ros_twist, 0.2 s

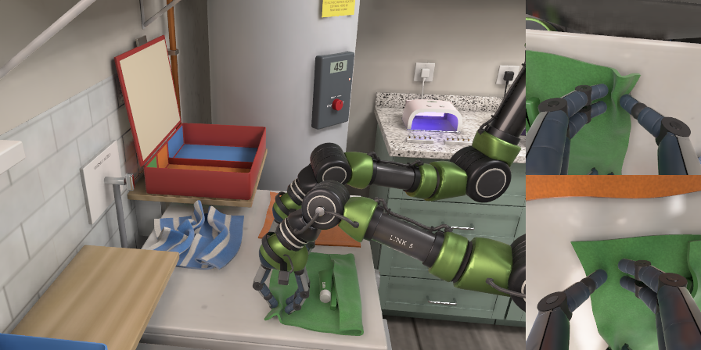R 601 -85 25, 0 0 -100, -100 0 0, 13, tips 0 -16 146, 12 14 147, -12 15 147. L 608 82 25, 1 0 -100, 100 -1 1, 14, tips 0 16 145, 12 -15 146, -12 -15 146. Base. Camera 561 791 628, 11 -90 -42, -99 -13 1

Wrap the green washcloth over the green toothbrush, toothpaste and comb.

right_twist: {linear: {x: 0.003, y: 0.000, z: 0.001}, angular: {x: 0.00, y: 0.00, z: 0.00}}
right_gripper: {position: 0.017}
right_thumb: {thumb_x: 0.000, thumb_y: -0.007, thumb_z: 0.000}
right_index: {index_x: 0.000, index_y: 0.009, index_z: -0.001}
right_middle: {middle_x: 0.000, middle_y: 0.009, middle_z: -0.004}
left_twist: {linear: {x: 0.004, y: -0.001, z: 0.001}, angular: {x: 0.00, y: 0.00, z: 0.00}}
left_gripper: {position: 0.018}
left_thumb: {thumb_x: 0.000, thumb_y: 0.011, thumb_z: 0.002}
left_index: {index_x: 0.000, index_y: -0.007, index_z: 0.001}
left_middle: {middle_x: 0.000, middle_y: -0.008, middle_z: 0.000}
cmd_vel: {linear: {x: 0.000, y: 0.000}, angular: {z: 0.00}}
